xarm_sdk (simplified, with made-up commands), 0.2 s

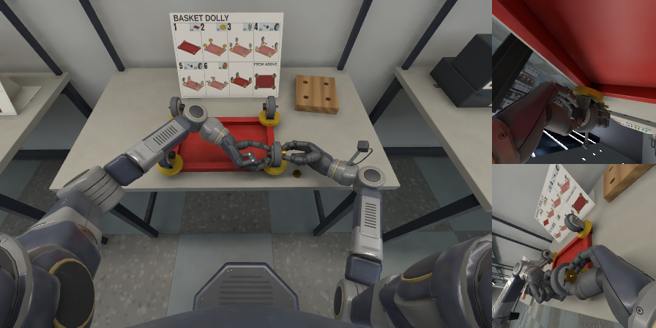R 471 -122 86, -4 100 1, 96 4 -28, 23, tips 15 28 124, 24 66 125, 6 65 125, -10 41 63, -21 39 57. L 470 -60 85, 4 -100 0, 69 3 72, 18, tips 13 -29 125, 24 -62 125, 6 -63 125, -10 -43 56, -22 -42 51. Base. Head 0 57. Camera 103 1 599, 54 0 -84, 0 -100 0
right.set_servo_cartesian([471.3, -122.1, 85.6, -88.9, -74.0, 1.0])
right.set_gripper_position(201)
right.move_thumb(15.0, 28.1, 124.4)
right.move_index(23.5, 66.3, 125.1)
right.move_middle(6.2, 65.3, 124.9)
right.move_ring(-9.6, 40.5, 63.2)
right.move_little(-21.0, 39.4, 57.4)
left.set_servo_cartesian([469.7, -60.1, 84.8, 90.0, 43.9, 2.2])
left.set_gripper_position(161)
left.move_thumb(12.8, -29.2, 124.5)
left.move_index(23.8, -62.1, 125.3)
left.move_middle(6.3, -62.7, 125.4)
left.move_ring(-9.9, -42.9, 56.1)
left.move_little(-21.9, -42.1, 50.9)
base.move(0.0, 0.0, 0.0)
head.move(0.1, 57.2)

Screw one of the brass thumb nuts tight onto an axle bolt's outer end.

right.set_servo_cartesian([471.2, -121.9, 85.8, -89.1, -76.4, 1.1])
right.set_gripper_position(56)
right.move_thumb(16.0, 43.1, 120.4)
right.move_index(22.5, 60.3, 124.1)
right.move_middle(6.2, 60.3, 122.9)
right.move_ring(-9.6, 41.5, 61.2)
right.move_little(-21.0, 39.4, 55.4)
left.set_servo_cartesian([468.8, -61.0, 84.2, 90.2, 46.5, 2.3])
left.set_gripper_position(27)
left.move_thumb(16.8, -47.2, 118.6)
left.move_index(22.3, -55.4, 123.2)
left.move_middle(6.1, -56.1, 123.0)
left.move_ring(-10.0, -42.7, 56.0)
left.move_little(-21.3, -41.7, 51.2)
base.move(-0.1, 0.1, 0.0)
